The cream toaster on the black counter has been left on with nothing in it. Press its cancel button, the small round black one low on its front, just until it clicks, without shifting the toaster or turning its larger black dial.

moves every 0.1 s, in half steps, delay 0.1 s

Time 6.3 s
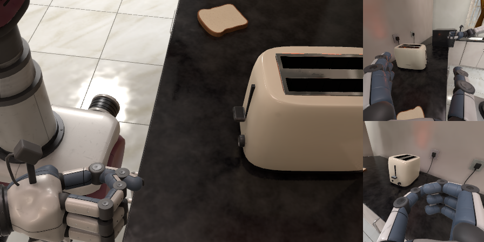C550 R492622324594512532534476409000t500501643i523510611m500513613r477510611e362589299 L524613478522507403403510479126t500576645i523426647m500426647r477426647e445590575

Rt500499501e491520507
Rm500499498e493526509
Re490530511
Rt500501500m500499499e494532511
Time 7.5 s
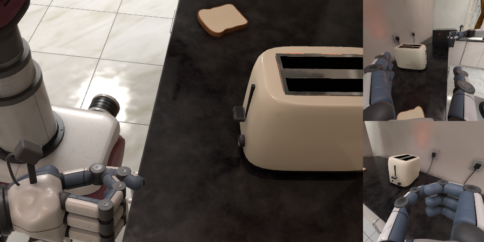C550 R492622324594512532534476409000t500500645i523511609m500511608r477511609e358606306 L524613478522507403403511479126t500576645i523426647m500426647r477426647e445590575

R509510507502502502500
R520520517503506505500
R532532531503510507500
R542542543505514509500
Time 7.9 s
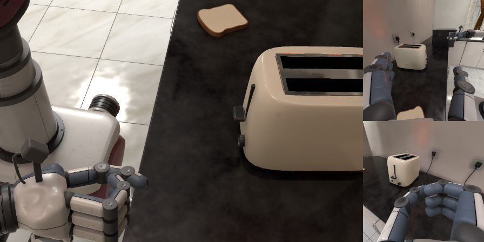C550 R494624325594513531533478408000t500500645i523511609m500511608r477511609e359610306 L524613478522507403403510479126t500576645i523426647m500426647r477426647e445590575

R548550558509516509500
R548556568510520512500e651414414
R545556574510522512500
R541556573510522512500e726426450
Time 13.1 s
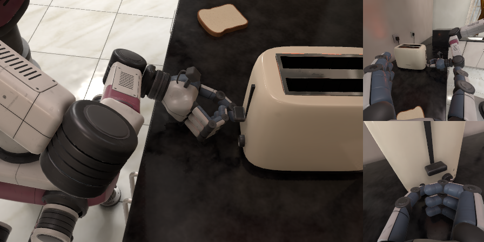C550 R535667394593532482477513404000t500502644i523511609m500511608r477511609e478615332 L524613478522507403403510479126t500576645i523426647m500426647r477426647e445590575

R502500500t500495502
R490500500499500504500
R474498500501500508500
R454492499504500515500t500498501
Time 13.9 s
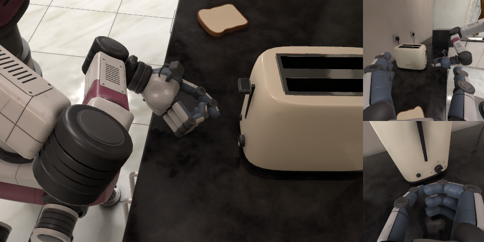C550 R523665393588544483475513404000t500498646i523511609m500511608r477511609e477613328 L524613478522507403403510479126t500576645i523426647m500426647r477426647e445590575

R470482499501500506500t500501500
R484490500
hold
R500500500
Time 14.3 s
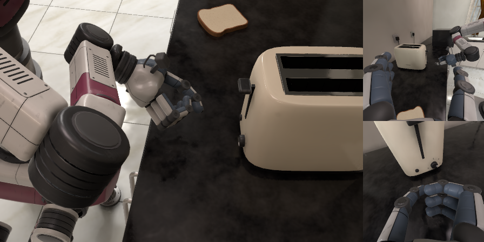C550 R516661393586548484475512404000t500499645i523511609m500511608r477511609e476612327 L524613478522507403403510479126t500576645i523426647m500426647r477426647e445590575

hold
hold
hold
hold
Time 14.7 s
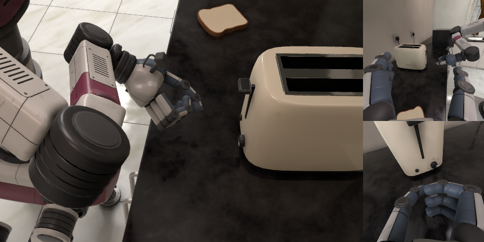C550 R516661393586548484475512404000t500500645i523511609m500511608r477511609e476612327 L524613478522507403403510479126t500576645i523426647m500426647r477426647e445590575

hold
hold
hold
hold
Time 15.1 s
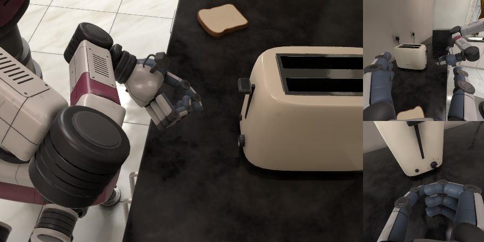C550 R516661393586548483475512404000t500500645i523511609m500511608r477511609e476612327 L524613478522507403403510479126t500576645i523426647m500426647r477426647e445590575

done
